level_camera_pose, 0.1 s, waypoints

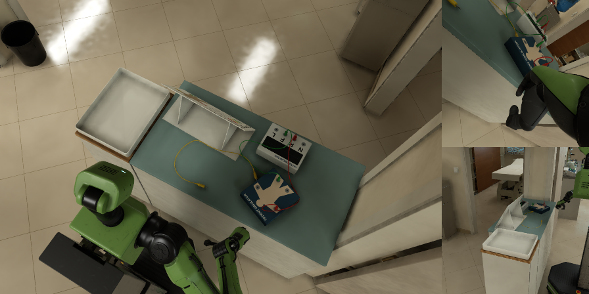R 132 1641 259, 16 97 -18, 52 8 85, 13, tips 17 27 106, 17 66 108, 6 43 74, -10 40 66. Base. Camera 2526, 3 92 39, 100 -3 0
R533910315516597482552508585013t500500500i500500500m500500500r500500500 B500500500

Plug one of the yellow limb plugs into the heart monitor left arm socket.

R533910315515597482552507585013i500499500 B500500516
